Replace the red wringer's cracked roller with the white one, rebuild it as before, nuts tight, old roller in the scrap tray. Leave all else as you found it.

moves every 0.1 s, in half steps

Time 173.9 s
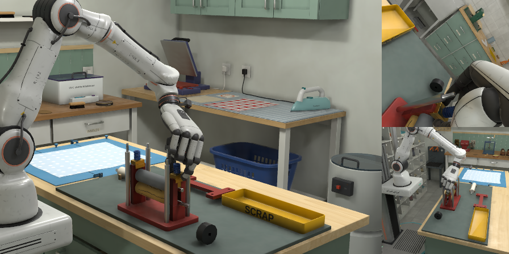C512 R491622659479596480569500427019t521538676i522595677m509561604r486557593l470555584e415511627

Rt500508501i500492501
Rt500512500i500489500
Rt500505499i500496499
Rt501510497i501491497m500500497r500500497l501501497
Rt502516495i503483495m500499495r500500496l501501496
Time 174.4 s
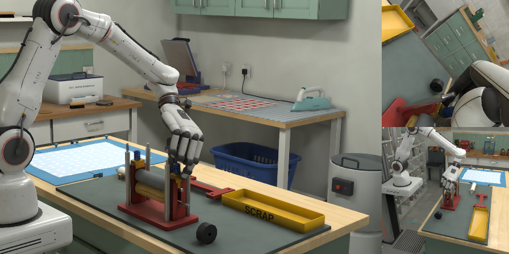C512 R491622659479596480569500427009t522545676i522589678m509562605r486557593l470556584e415511627

Rt502519494i503481494m500500495r500500496
R499494498m500500495r500500496l501501496
R499478498m500500495r500500496
R499460498m500500496r500501496l501501497
R498446499m500500496r500501496l500501497
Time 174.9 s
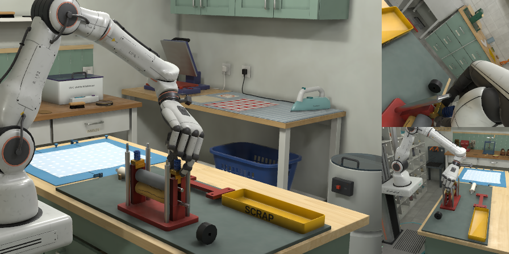C512 R491618659479596480569500427007t522547676i522588678m509562597r486557586l470557578e414510625

R498438499m500500496r500501496l500501497
R499434498m500500496r500501496l500501497
R499436498m500501496r499501497l500501497
R499438498500500500500
R502438499m500502498r499502498
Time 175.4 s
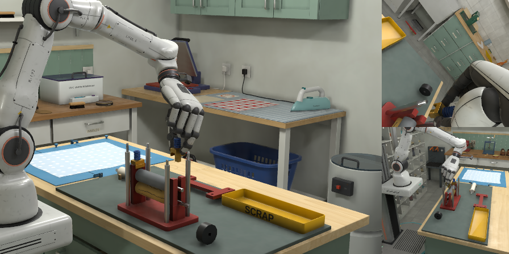C512 R491602659479596481569500427007t522547676i522588678m510563590r486559581l469559573e410507621

R507438509
R516446520499500502500
R532472541
R548498559497502503500
R556520574497502503500
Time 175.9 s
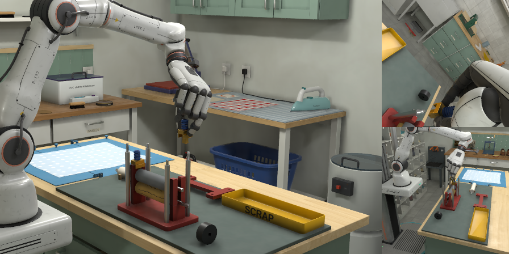C512 R498592668478595480568500427008t522547676i522588678m510564589r485560580l469559573e416512628

R556534576497500503500
R553552570499500502500
R546568562499500502500
R535582544
R523594529502500499500
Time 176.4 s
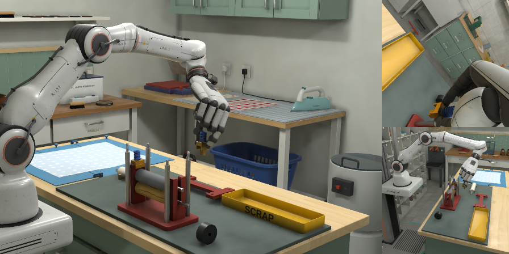C512 R511607686474594476568500426008t522547676i522588678m510564589r485560580l469559573e432531646

R512600513
R504604505
R500606500
R499602498
R499596496
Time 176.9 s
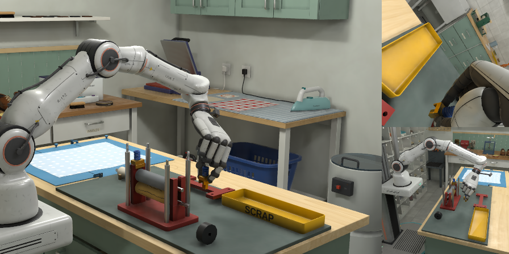C512 R513636688474594476568500426008t522547676i522588678m510564589r485560580l469559573e437541652

R497586497
R499562498
R499538498
R499516498
hold
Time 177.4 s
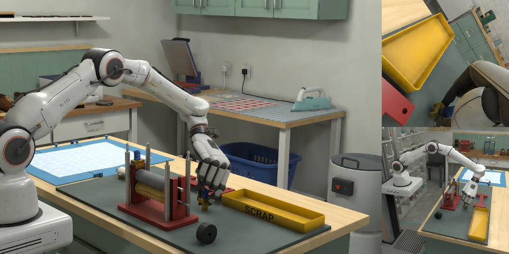C512 R513651688475594477568500426008t522547676i522588678m510564589r485560580l469559573e439546654

hold
hold
Rt500509498i501491498
Rt501500500i500499500
Rt500499500i500501500
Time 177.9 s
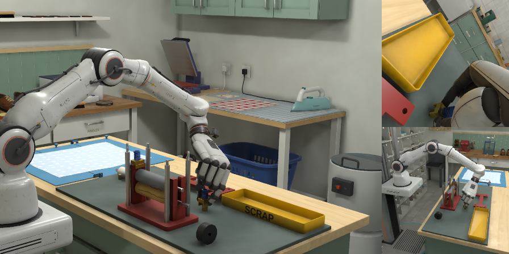C512 R513651688475594477568500426010t522545676i522589678m510564589r485560580l469559573e439546654

Rt500499500i500501500
Rt500499500i500502500
Rt500498500i500502500
Rt500490500i500508500m500498504r500499502l501498503
Rt500491500m500499505r500497509l501497505
Rm499499510l501497508
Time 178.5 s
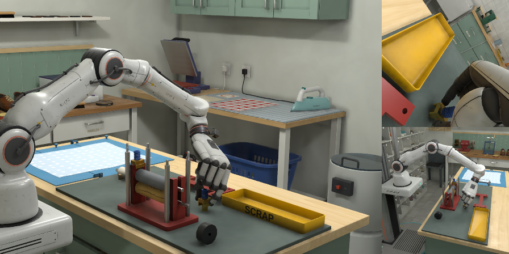C512 R513651688475594477568500426022t522536676i522596678m510562593r486558583l469557576e439546654

Rm499499510r500499504l500499505
Rm500500504r500500503
Rm500500503r500500503l501500502
Rm500500503l501500502
Ri499500500m500500503r500500503l501500502
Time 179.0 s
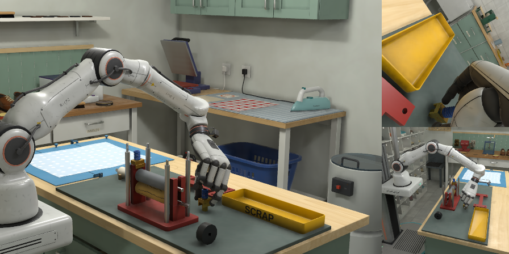C512 R513651688475594477568500426024t522535676i522598678m509562602r486557591l470556582e439546654

R499488498m500500503r500500503l500500502
R499472498
R499446498l501500502
R497418497
R495402497
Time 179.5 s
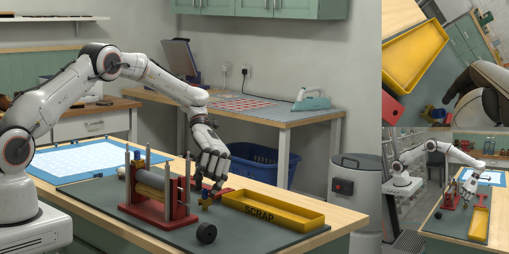C512 R513640688475594478568500426024t522535676i521599678m509561605r486557594l470556585e437541652

R487394499
R475396501
R459398503
R441412506
R425426508497500503500
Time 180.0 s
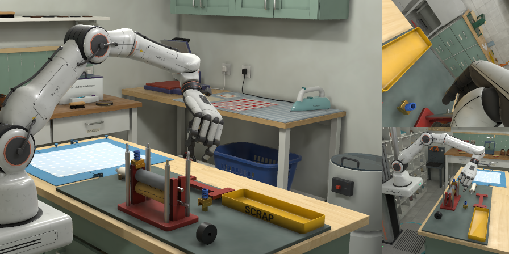C512 R504614689476595478568500426024t522535676i521599678m509561605r486557594l470556585e429529647

R413440510
R402454513
R397464512
R395472511
R397478510
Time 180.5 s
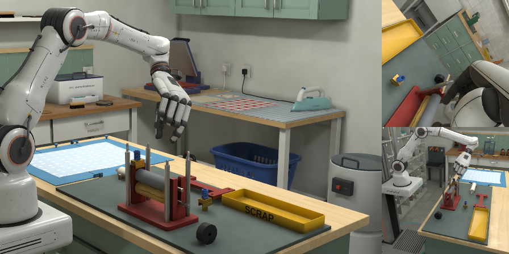C512 R479602692476594477568500426024t522535676i521599678m509561605r486557594l470556585e415518642

R403482510
R419498508
R440524506
R466542503
R485544500499502502500
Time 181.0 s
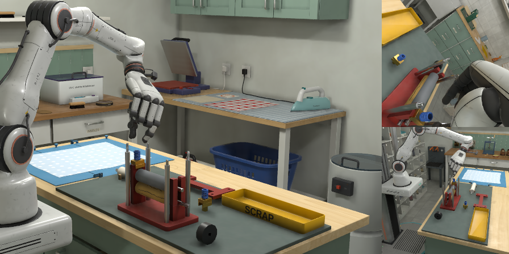C512 R460604694475594477568499426024t522535676i521599678m509561605r486557594l470556585e407515640

R495532497
hold
hold
hold
hold
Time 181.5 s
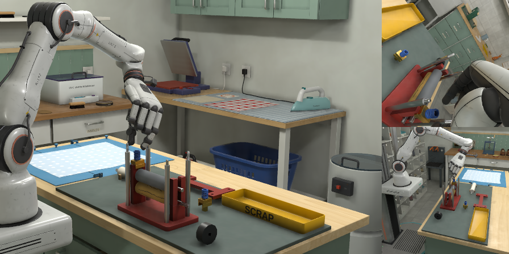C512 R459608694475594476567500426024t522535676i521599678m509561605r486557594l470556585e408515641

R501508496503498497500
R499520496505496495500
R497538497505498495500
R499554496
R499552496501500498500
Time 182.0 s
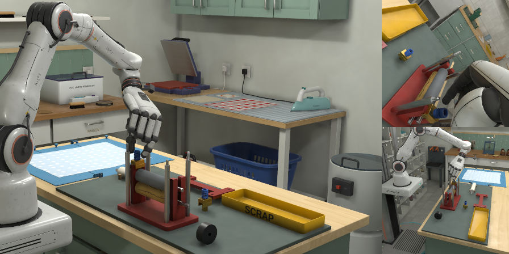C512 R459617694478595478568499427024t522535676i521599678m509561605r486557594l470556585e408516642

R499536498
R499516496
hold
hold
hold
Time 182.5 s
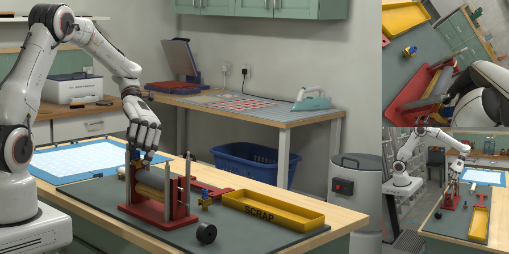C512 R460622694479595479568499427024t522535676i521599678m509561605r486557594l470556585e408516643

R499498498t500502500i500496499
Rt500508500i501490500
Rt500511500i501488500
Rt500510500i501489500
Rt500501500i500498499
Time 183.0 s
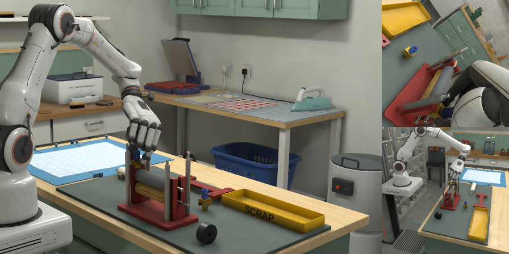C512 R460622694479595479568499427010t522544677i522588679m509561605r486557594l470556585e408516643

Rt500501499i500495498m500500499r500500499l500500499
Rt501509497i502488496m500500496r500500496l500500496
Rt502517495i503481494m500499495l501500496
R499494498t501516495m500500495r500500496l501501496
R499480498t501517495i502481494m500500495r500500496l501501496
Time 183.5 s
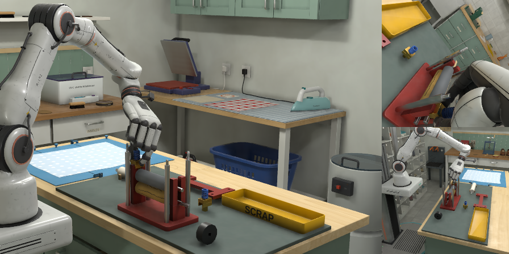C512 R460622694479595479568499427008t522545676i523586678m509561600r486557590l470556581e408516643

R499460498m500500496r500500496
R499442498m500500496r500501496l500501497
R499434498i503482494m500500496r500501496l500501497
R501432498m500500496r500501496l500501497
R501434498m500500496r500501496l500501497
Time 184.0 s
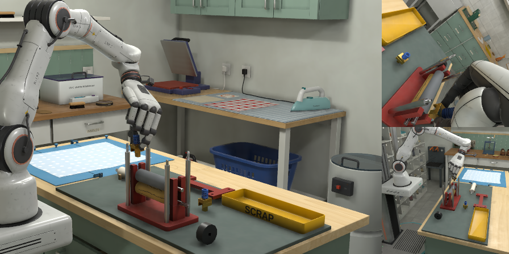C512 R460608694479595479568499427008t522545676i522586678m510562594r486558583l469558575e406513639

R508436500
R518442505m500501497r499502498l500501498
R542462517499500502500
R566484529m500502498r499502499
R585502539497500505500
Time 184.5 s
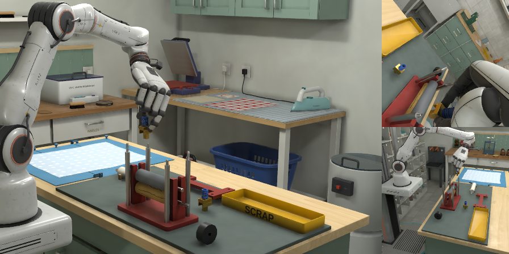C512 R468596698478595479568499427009t522545676i522586678m510563589r486560580l469559573e410517642

R593514543
R593530543499502502500
R584548539
R567570531
R547588520502500499500
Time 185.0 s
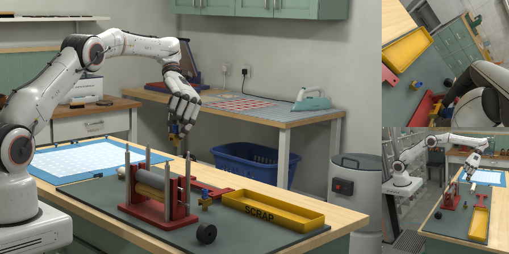C512 R491606710474594476567500426009t522545676i522586678m510564589r485560580l469559572e426539659

R525600510
R511608503
R502606499
R500606500
R498600501
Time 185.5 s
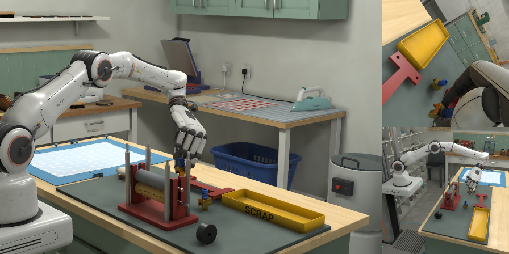C512 R494635712474594476567500426009t522545676i522586678m510564589r485560580l469559572e430550663

R498590499
R498566499
R499540496
R499516498
R499502498
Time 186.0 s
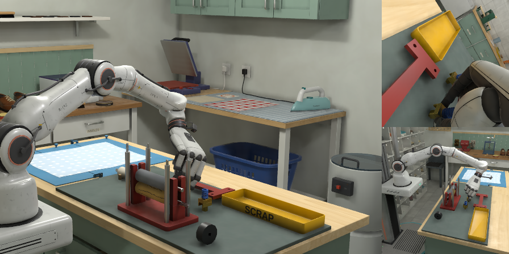C512 R494651712475594477568500426009t521545676i522586678m510564589r485560580l469559572e432555665

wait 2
Rt501513497i502486496r500501499
Rt501504499i501495499
Rt500499500i500501500r500499500
Rt500499500i500501500r500499500
Rt500498500i500501500
Rt500498500i500502500
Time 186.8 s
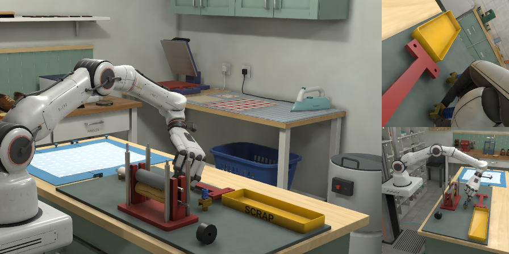C512 R494651712475594477568500426013t521543676i522589678m510564589r486560580l469559572e432555665

Rt500494500i499507500m500499502r500500502l500499502
Ri499508499m500500503r500499502
Ri499505500m499498510r500498508l501497507
Rm499499506r500498506l501499504
Rm499499509l501498507
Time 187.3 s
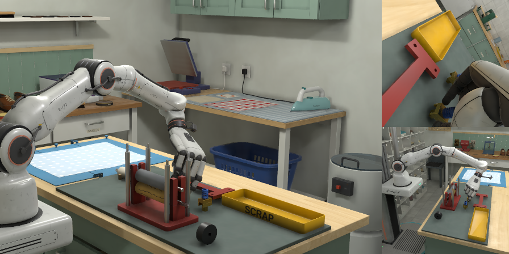C512 R494651712475594477568500426021t521537676i521597678m509562597r486558587l469557578e432555665

Rt500499501i500499500m500500508r500500503l501499506
R499496498r500500503
R499482498r500500503
R499464498m500500502r500500503
R499442496r500500503
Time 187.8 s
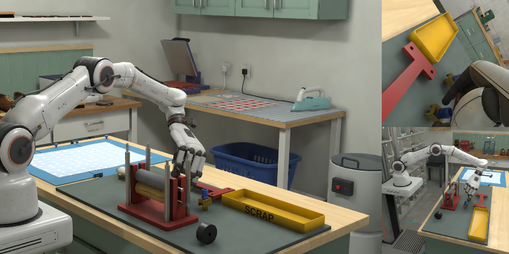C512 R494646712475594477568500426022t521536677i521597678m509561605r486557592l470556584e431553665

R501432496
R501438496
R499458496
R499478498
R499492498
